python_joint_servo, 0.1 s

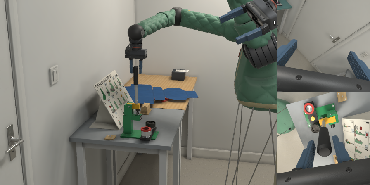R joints 100 34 -98 111 -84 84 -13, 700 -39 373, 1 0 -100, 100 -2 1, 38. L joints 154 9 72 128 90 96 -104, 219 763 703, 88 24 -40, 41 -82 41, 110. Torso joints 805. Base. Camera 235 1937 842, 21 -94 -28, -98 -22 -1
right.servo_j([1.739, 0.594, -1.713, 1.938, -1.472, 1.475, -0.223])
right.gripper.move(0.038)
left.servo_j([2.694, 0.161, 1.251, 2.233, 1.574, 1.674, -1.810])
left.gripper.move(0.110)
torso.move(0.805)
base.move(0.000, 0.000, 0.000)

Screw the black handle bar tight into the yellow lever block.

right.servo_j([1.730, 0.596, -1.702, 1.937, -1.475, 1.480, -0.713])
